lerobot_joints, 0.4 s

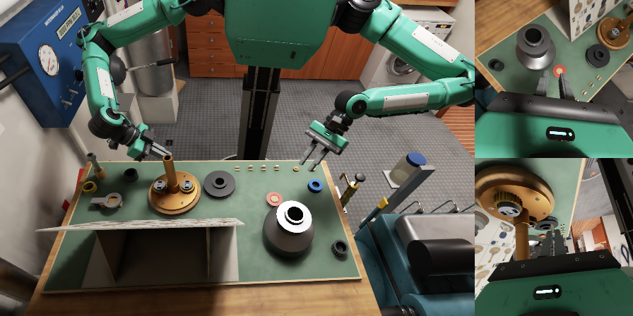R joints 10 66 -27 107 -72 71 -82, 434 -314 1024, -9 71 -70, -99 -13 0, 5. L joints 63 57 -87 135 -141 55 45, 474 129 1095, 47 -44 -77, -68 -74 0, 22. Torso joints 834. Base. Camera 980 -78 1685, -65 0 -76, -7 100 6
{"right_j1.pos": 9.8, "right_j2.pos": 66.0, "right_j3.pos": -27.4, "right_j4.pos": 107.3, "right_j5.pos": -71.9, "right_j6.pos": 70.6, "right_j7.pos": -81.7, "right_grip.pos": 4, "left_j1.pos": 62.7, "left_j2.pos": 57.5, "left_j3.pos": -86.9, "left_j4.pos": 134.7, "left_j5.pos": -141.3, "left_j6.pos": 54.7, "left_j7.pos": 44.7, "left_grip.pos": 20, "t1.pos": 834.4, "forward.pos": 0.0, "left.pos": 0.0, "turn_left.pos": 0.0}

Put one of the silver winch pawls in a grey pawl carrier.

{"right_j1.pos": 22.2, "right_j2.pos": 59.2, "right_j3.pos": -29.6, "right_j4.pos": 91.5, "right_j5.pos": -72.9, "right_j6.pos": 81.6, "right_j7.pos": -86.2, "right_grip.pos": 0, "left_j1.pos": 62.7, "left_j2.pos": 57.5, "left_j3.pos": -86.9, "left_j4.pos": 134.8, "left_j5.pos": -141.3, "left_j6.pos": 54.7, "left_j7.pos": 44.8, "left_grip.pos": 20, "t1.pos": 834.4, "forward.pos": 0.0, "left.pos": 0.0, "turn_left.pos": 0.0}
